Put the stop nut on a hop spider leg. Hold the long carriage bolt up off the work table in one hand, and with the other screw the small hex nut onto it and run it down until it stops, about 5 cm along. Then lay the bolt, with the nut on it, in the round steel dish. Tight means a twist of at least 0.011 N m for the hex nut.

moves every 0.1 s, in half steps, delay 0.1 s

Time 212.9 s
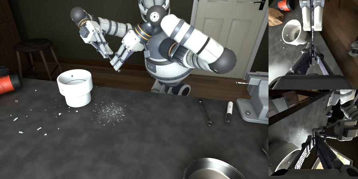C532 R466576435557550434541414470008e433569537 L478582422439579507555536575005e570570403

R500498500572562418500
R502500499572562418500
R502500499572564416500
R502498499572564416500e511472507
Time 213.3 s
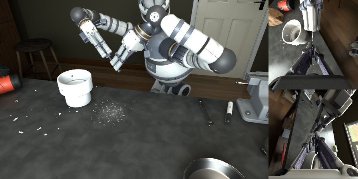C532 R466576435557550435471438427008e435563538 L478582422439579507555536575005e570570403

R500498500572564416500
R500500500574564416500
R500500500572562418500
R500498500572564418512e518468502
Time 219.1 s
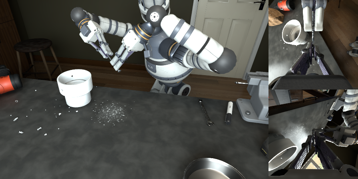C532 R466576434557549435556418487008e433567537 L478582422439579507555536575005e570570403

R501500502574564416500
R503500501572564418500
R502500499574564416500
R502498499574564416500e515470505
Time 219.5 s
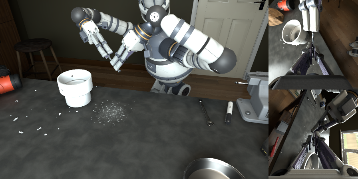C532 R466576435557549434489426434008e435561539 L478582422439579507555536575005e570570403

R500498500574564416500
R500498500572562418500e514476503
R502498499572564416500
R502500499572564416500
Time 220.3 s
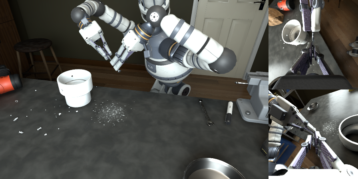C532 R466575434557550434422558477020e443549539 L478582422439579507556536575005e570570403

hold
R500502500503502497500
hold
hold
R500500500500500500500
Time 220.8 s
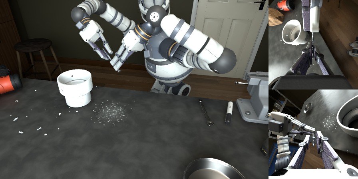C532 R466575434557550434427567488020e444548539 L478582422439579507555536575005e570570403

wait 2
R501500502472476534500
R501500502445450565500e478526504
R501500502430438583500
R498502501428436584500
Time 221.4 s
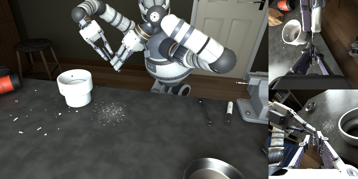C532 R467575434557550434419546465020e442550539 L478582422439579507555536575005e570570403

R500502500426436584500
R500502500428436584500
R498500501428436584500e479538495
R500500500428436584500
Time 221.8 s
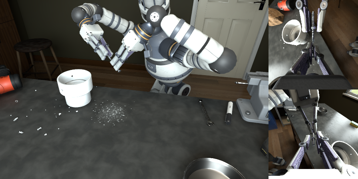C532 R466576435556550434445463425020e437558539 L478582422439579507555536575005e570570403

R497502499428436582500
R499500498428436582500
R500500500428438584500
R500500500428438584500e488534491
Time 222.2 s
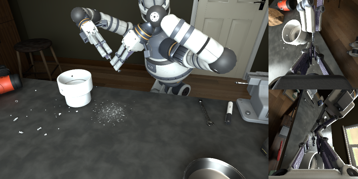C532 R466576434557550434514416448020e434564538 L478582422439579507555536575005e570570403

R500500500428436584500
R499502498428436584500
R499498498428436584500
R499500498428436584500
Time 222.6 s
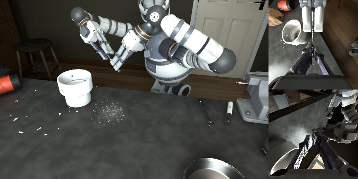C532 R466576434557550434571431509020e432571535 L478582422439579507555536575005e570570403

R500500500426436584500e495530487 Le502500499
R500500500426436584500
R500500500428436584500
R502500499428438584500e500522487
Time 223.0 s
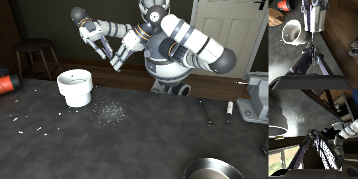C532 R466575434557550434579488560020e432575534 L478582422439579507555536575005e570570403

R501500497428438582500
R500498500428436584500
R500500500428436584500e502522487
R503500501428436584500
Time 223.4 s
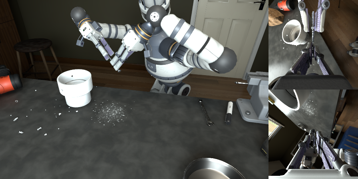C532 R466575434557550435525565572020e432580531 L478582422439579507555536575005e570570403

R502500499428438584500
R500498500426436584480e503520486
R500500500428436584500
R500502500437444572500
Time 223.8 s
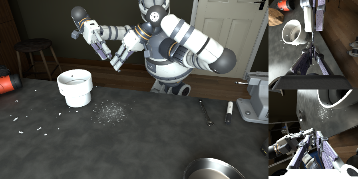C532 R466575434557550435454585526020e432584528 L478582422439579507555536575005e570570403

R500500500483486519500
R500500500534532460500e499496503
R500500500564558425500
R500500500572564416500
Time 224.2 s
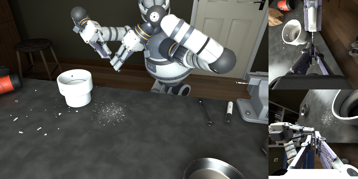C532 R466575434556550434452585524010e432583529 L478582422439579507555536575005e570570403

R500500500573564414500
R500500500572562416500e499482509
R499500498572564416500
R499500498574564416500
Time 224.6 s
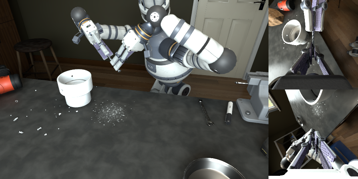C532 R466575434557550434513573567010e432580531 L478582422439579507556536575005e570570403

R500502500574564416500e500478511
R500500500574564416500
R500500500572564416500e500482511
R500500500572564416500
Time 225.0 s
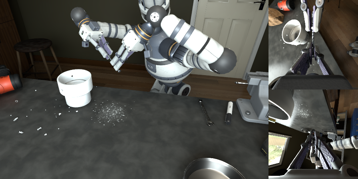C532 R466576434557550434576499565009e432575534 L478582422439579507555536575005e570570403

R500502500572562416500
R500498500574564416500
R501500502574564416500e504474511
R501500502572564416500
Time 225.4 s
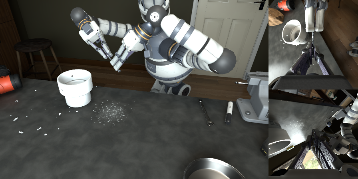C532 R466576434557550434573432512009e433570536 L478582422439579507555536575005e570570403

R500500500572564416500
R502500499572562416500
R502500499572562416500e510472509
R503500501572562418500
